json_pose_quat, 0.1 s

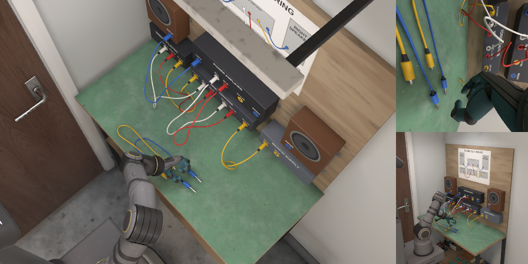R 447 121 68, 10 -66 -74, 99 13 2, 9, tips 14 24 90, 14 55 92, 5 37 62. Base. Camera 158 -264 1593, 26 29 -92, 74 -67 0
{"arm": {"position": [0.447, 0.121, 0.068], "rotation": [0.276, 0.618, 0.700, -0.228], "gripper": 0.009, "thumb": [0.014, 0.024, 0.090], "index": [0.014, 0.055, 0.092], "middle": [0.005, 0.037, 0.062]}, "base": [0.000, 0.000, 0.000]}

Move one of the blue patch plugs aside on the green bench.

{"arm": {"position": [0.441, 0.124, 0.046], "rotation": [0.278, 0.607, 0.705, -0.238], "thumb": [0.014, 0.024, 0.091]}}
